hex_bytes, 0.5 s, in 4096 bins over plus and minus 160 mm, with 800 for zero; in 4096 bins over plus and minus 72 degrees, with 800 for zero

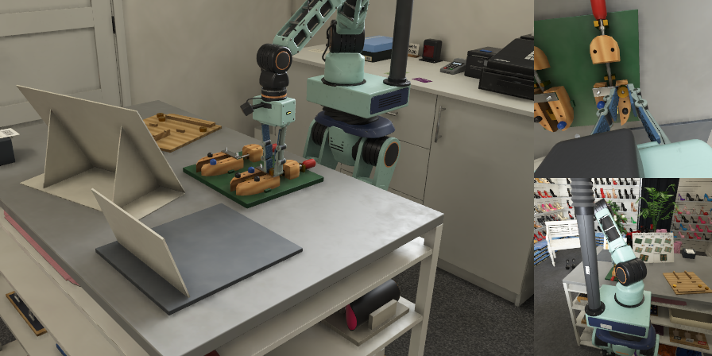R 21 566 1373, 0 100 -2, 76 -2 -65, 22. Base. Camera 638, 0 40 92, 100 -1 0

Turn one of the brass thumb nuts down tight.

7EB7EA8008057F4804BA4800800800
